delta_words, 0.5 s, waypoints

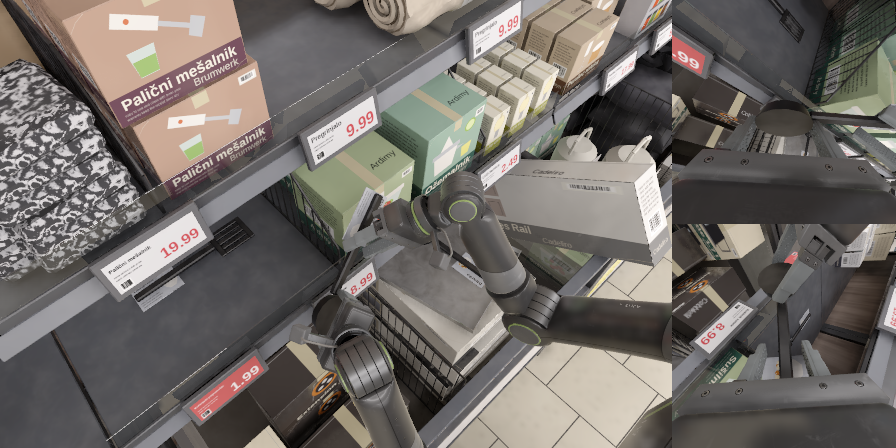R 0 746 475, -80 60 -4, -58 -78 -24, 50. L -52 814 373, -25 69 68, 45 -54 71, 78. Camera 2039, -5 81 58, 100 6 0

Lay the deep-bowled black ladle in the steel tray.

R right 0 tipaway 0 close 50 L right 0 tipaway 1 tipright 1 close 10
